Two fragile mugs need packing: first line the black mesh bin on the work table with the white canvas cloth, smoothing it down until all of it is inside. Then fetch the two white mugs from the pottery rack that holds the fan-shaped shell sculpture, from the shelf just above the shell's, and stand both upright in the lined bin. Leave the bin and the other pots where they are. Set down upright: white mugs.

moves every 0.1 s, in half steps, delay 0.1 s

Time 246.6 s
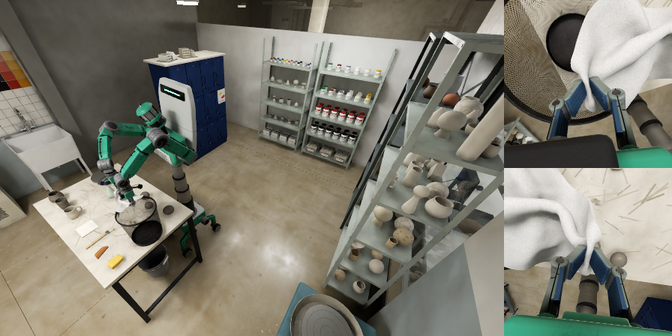C539 R269765511507600494423509564004e240685593 L307764480493600506423491563006e364658519

hold
L500496504
hold
hold
R500496504500500500517
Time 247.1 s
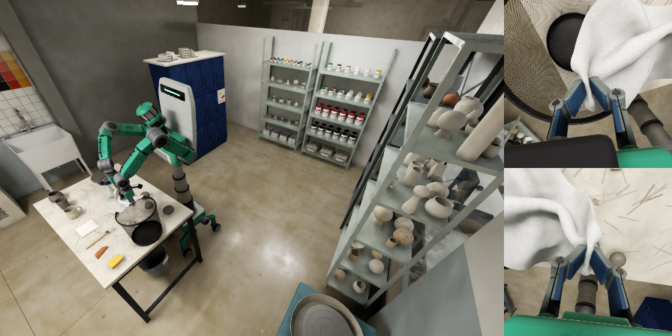C539 R269764512507600494423509563004e239686593 L307764480494600505423492563006e364657520

hold
hold
hold
hold
hold
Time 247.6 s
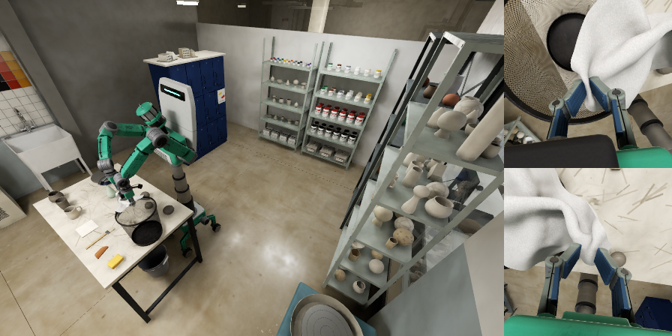C539 R269764512507600494423509563022e239686593 L307764480494600505423492563006e364657520

hold
hold
hold
hold
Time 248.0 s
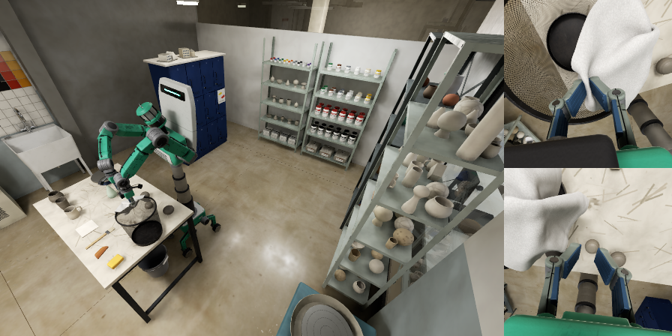C539 R269764512507600494423509563022e239686593 L307764480494600505423492563006e364657520

R499498503
hold
hold
hold
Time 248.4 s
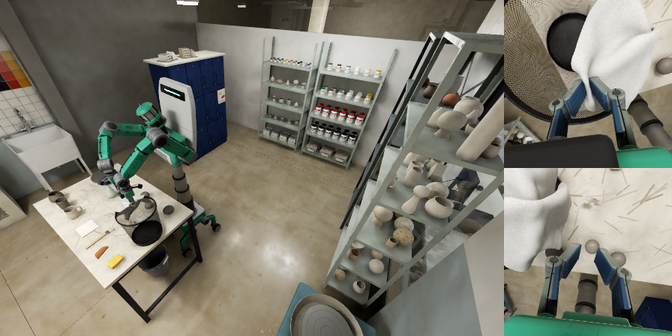C539 R269764511507600494423509563022e239686593 L307764480494600505423492563006e364657520

hold
hold
hold
hold
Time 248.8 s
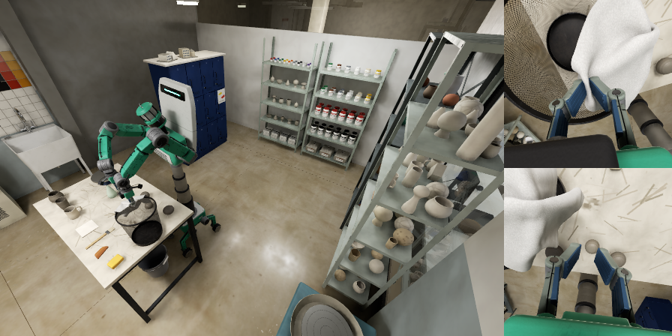C539 R269764511507600494423509563022e239686593 L307764480494600505423492563006e364657520

hold
hold
hold
hold
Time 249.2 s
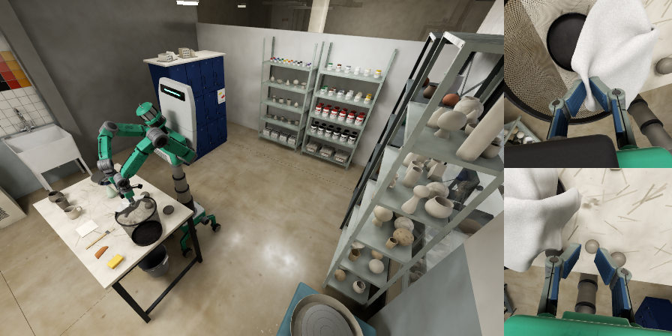C539 R269764511507600494423509563022e239686593 L307764480494600505423492563006e364657520

hold
hold
R487454514 L502522495496500497500
R475410525 L503548485494500494500
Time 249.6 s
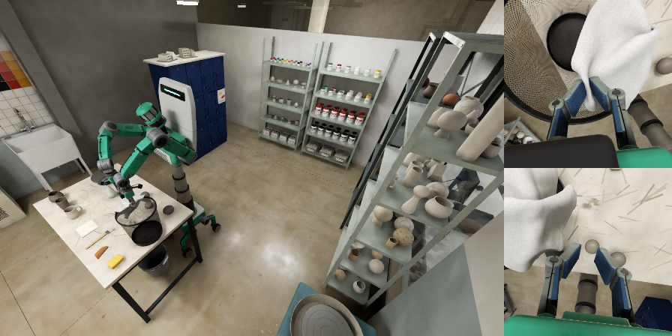C539 R269764511507600494423509563022e239686593 L307764480494600505423492563006e364657520

R466394537496502505500 L503562485493500492500
R466406546491504509500e484442554 L500562488493500492500
R464414550485506518500e491434567 L501566493494500494500
R462420555480508525500e503426576 L502570495495500496500
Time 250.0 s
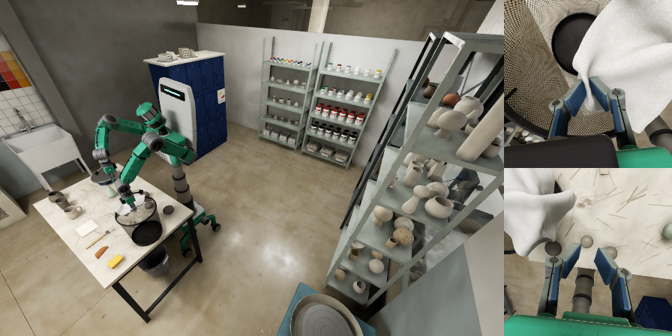C539 R263746518503600491424508564022e236674603 L308777476499600502423498564006e356663516

R462420560475508530500e513424585 L501576497
R461418561475508530500e517428589 L500578500
R461418561475508530500e523436590 L498580501
R459420562475510530500e527444590 L498582501
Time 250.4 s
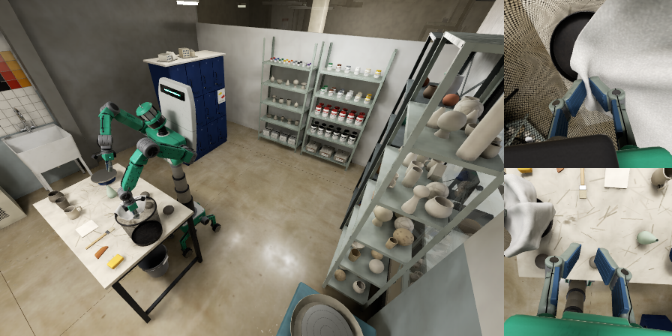C539 R255729529483595474426505567022e238657622 L308793475501600500423500564006e348673511

R460420563475510530500e530450591 L499582503
R458420564478508530500e516464587 L499580503
R460420563478508530500e486484578 L499578503
R459420562475510530500e462502571 L502576499497500499500
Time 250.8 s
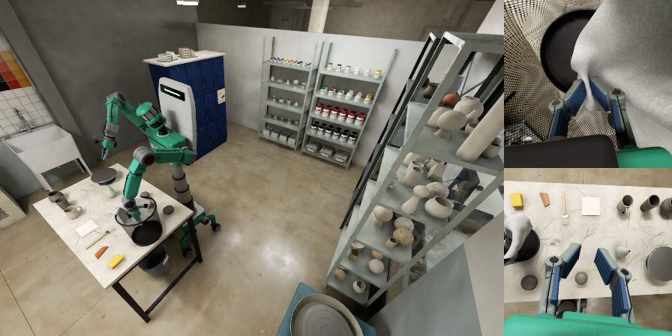C539 R246712542461583460430502571022e243646643 L307811475501600500423500564006e342685506

R456420561475510530500e452512566 L505570497496500497500
R460426559476508527500e450518555 L507564496494500497500
R476450539485506518500e466514530 L510560494493500495500
L514560492493500492500
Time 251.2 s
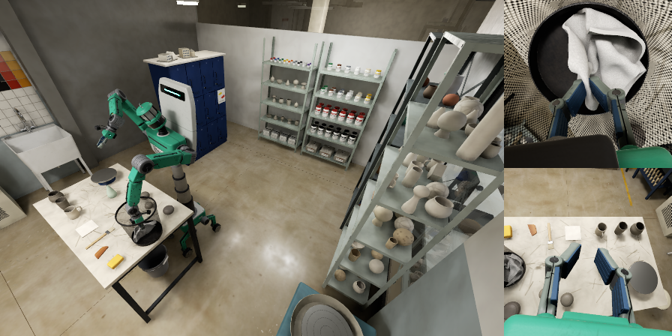C539 R237696554443564449434501575022e234647659 L308827474502600498423503564006e336698503

R501498502 L520556487492500490500
L527550478491500489500
L534534474491500484500
R504496503 L538520474489498481500
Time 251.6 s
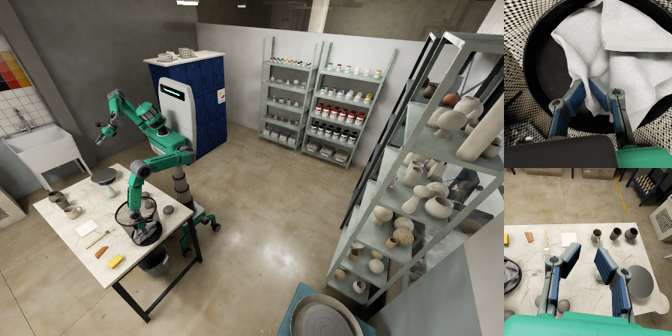C539 R236694556440561448435501576022e233648660 L312840471509599493424511563006e330709503

L537510472487498477500
L536508473488498479500
L523504483492500486500
L510500494497500495490
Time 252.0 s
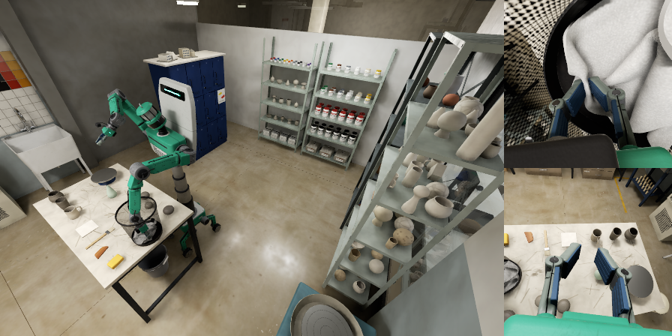C539 R236694556440562449435500576022e233648660 L320844465524596487426527561006e324716507

hold
hold
hold
hold
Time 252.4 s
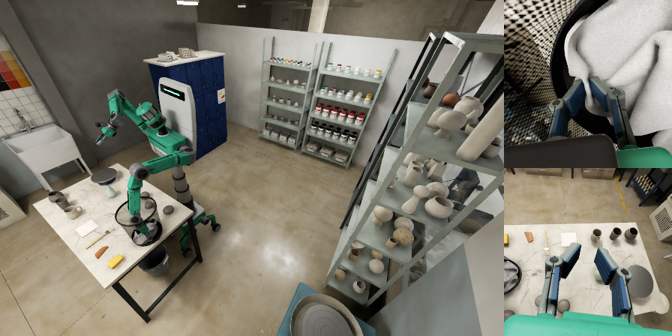C539 R236694556440562449435500576022e233648660 L321844464526595485426529561006e323716508

hold
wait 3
R504498500 L504498500
hold
hold
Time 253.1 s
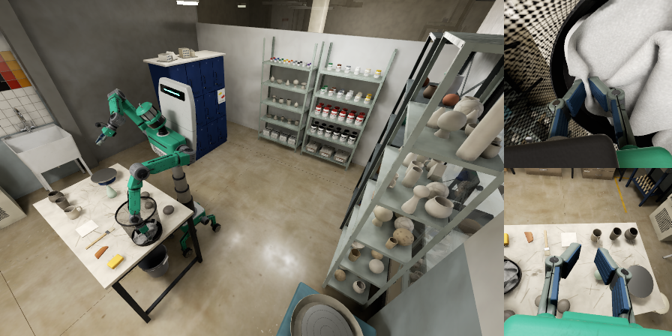C539 R236694556440562449435500576022e233648660 L321844464526596486426529561005e324716508

hold
hold
L501498502499500498513
hold
hold
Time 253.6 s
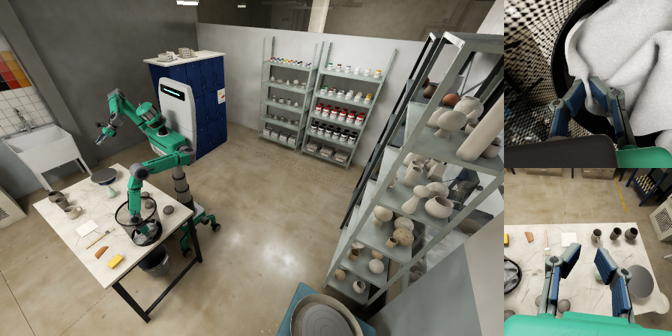C539 R236694556440562449435500576022e233648660 L321844463526595485426529561005e323717508

hold
hold
hold
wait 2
L495454507503502510518
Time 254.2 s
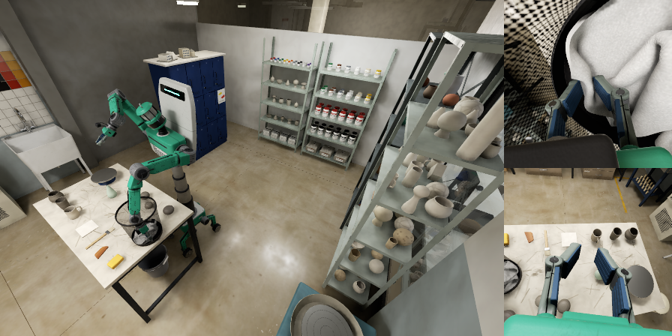C539 R236694556440562449435500576022e233648660 L321844463527595485426530561018e323717508

L487412514505502518500
L480390518507502521500
L478394526511500517500
L472396532517500514500
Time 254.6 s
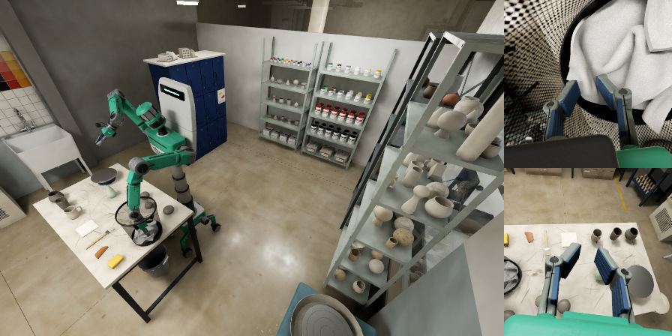C539 R236694556440562449435500576022e233648660 L318830466517598488425521562035e329701507

L468400536522500511500e562432488
L466402537523498508500e560444489
L469408535522498506500e552456494
L480440525516498505500e530476497
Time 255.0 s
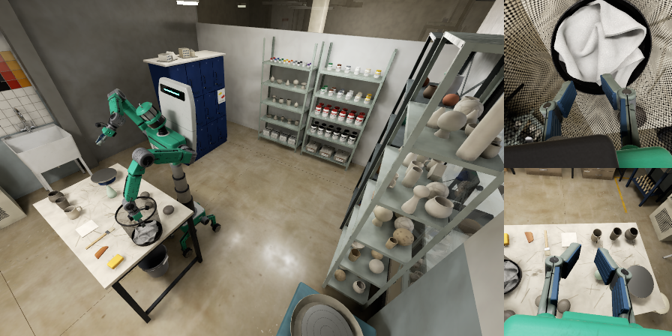C539 R236694556440562449435500576022e233648660 L312809473509600501423506564036e341685506

L492476511e511496496
Le502506495
L501498502500500500500
hold
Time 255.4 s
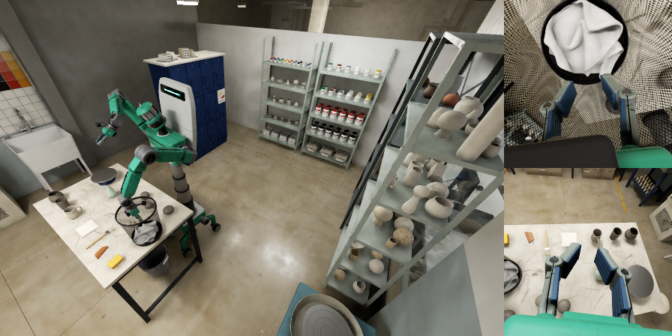C539 R237694556440562449435500576022e233648660 L309802475507599508423500563036e345681506

hold
L513536495503502501481
L524576489504506500500
L532598487506506499500
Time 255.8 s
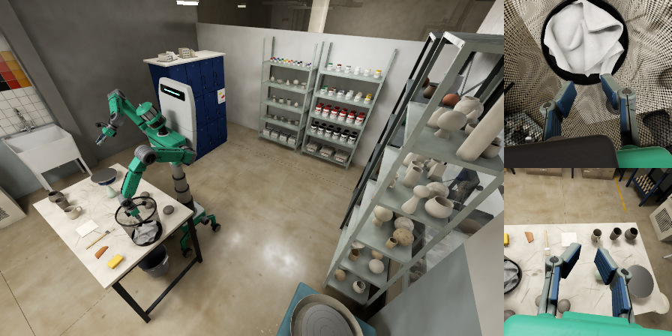C539 R236694556440561448435500576022e233648660 L310804475507599508423500564036e345683505

L529594486505506502500
L523594492504504503500
L515592498
L507584501
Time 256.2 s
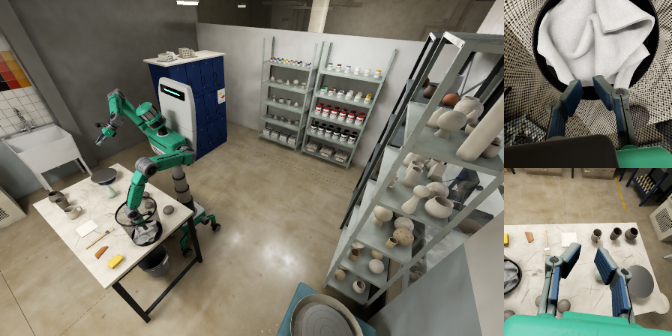C539 R236694555440562449435500576022e233648660 L315826472507599513426497567017e345699496

L501572502
L499556503
L500538504
L499518503
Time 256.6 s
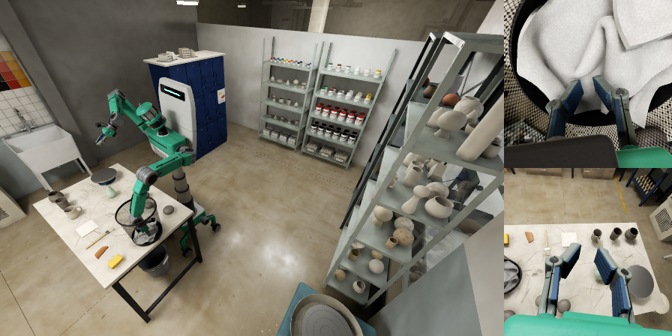C539 R237694556440562449435500576022e233648660 L316842472507599513426497567017e343714494

hold
hold
hold
hold
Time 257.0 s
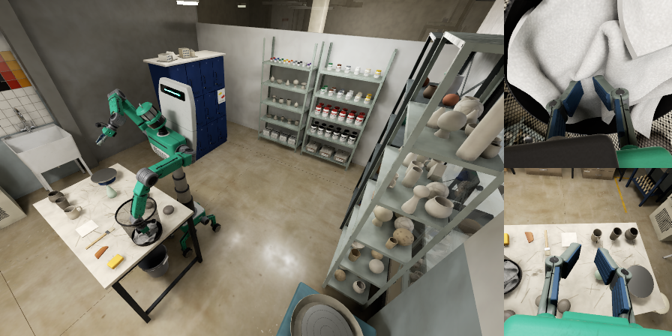C539 R237694556440562449435500576022e233648660 L316845472507599512426497567017e342716494

L497500506500500500540
L491502512500500500540
L488504516500500500540
L488504516500500500540
L488506516500500500540
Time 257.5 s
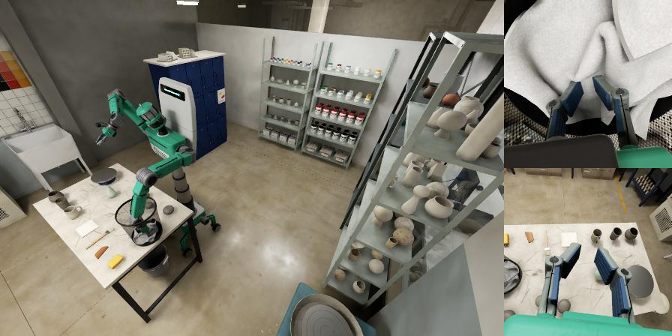C539 R237694556440561449435500576022e233648660 L315845473507599512426497567017e341716494

L488510516500500500540
L489510513502500499540
L489510513502500499540
L494510510500500500540
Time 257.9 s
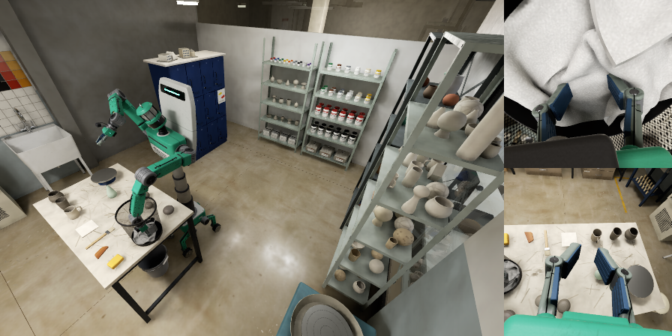C539 R237694556440561448435500576022e233648660 L312846476507599512426497567054e338717496

L500506504500500500537
hold
hold
hold
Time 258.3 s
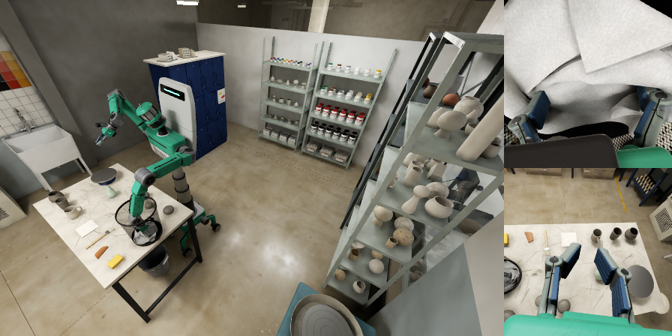C539 R236694556440562449435500576022e233648660 L311847477507599512426497567109e337718496

R502496503
hold
hold
hold
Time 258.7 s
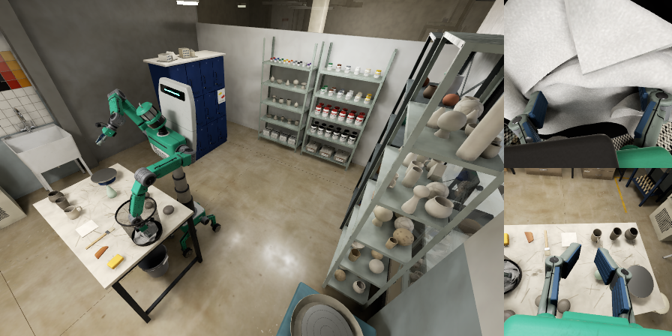C539 R236694556440562449435500576022e233648660 L311847477507599512426497567111e337718496

hold
L501458502
L501416502
L499392503497500502500
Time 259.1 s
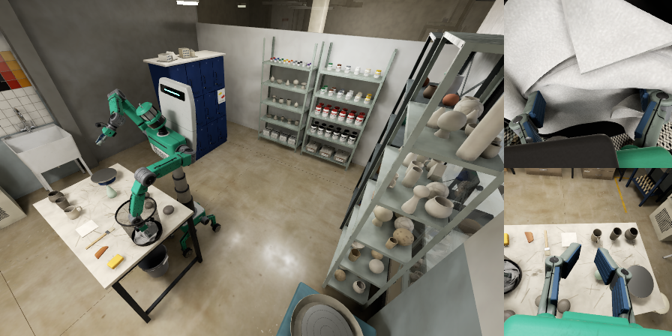C539 R236694556440562449435500576022e233648660 L311845477507599512426497567112e338715496

L500394504
L500396504494500501500
L501396502494500501500e521420525
L499396503494500501500e524422528
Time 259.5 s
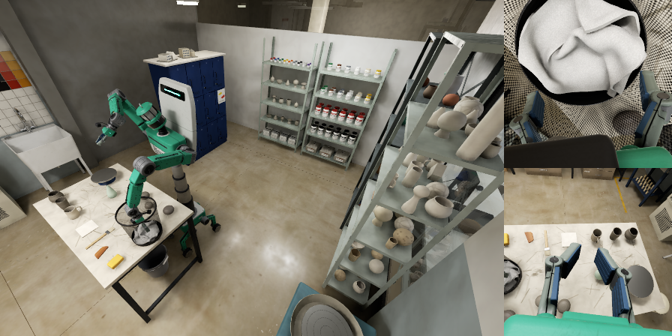C539 R237694556440561449435500576022e233648660 L311823477506599509426498567112e341695501

L501404502494500501500
L502438503
hold
hold
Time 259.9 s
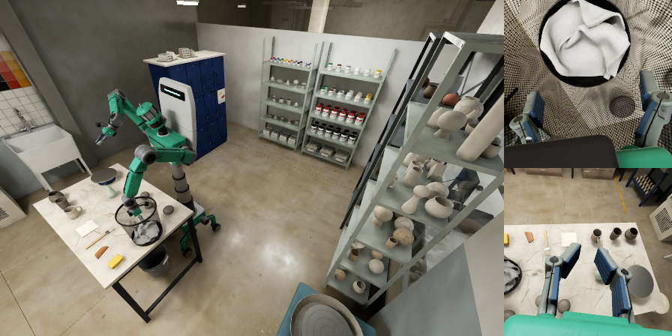C539 R237694556440561449435500576022e233648660 L311804477505600505426500567112e345680507

hold
hold
L501496502
R503496505500500500540 L501472502500500500491
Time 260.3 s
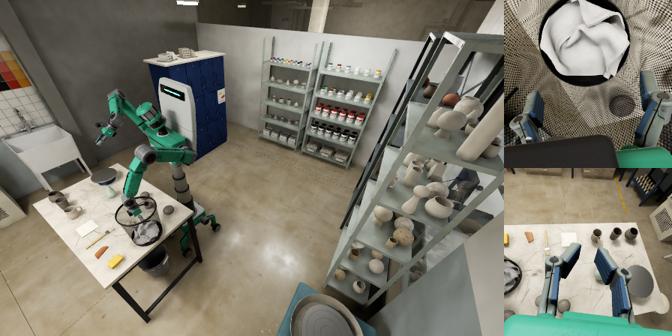C539 R236694556440562449435500576022e233648660 L311805477505600505426500567112e345681507

R502496503500500500540 L501430502
R502496503500500500540 L499398503
R502498503500500500540 L501388506
R502498503500500500540 L503388505
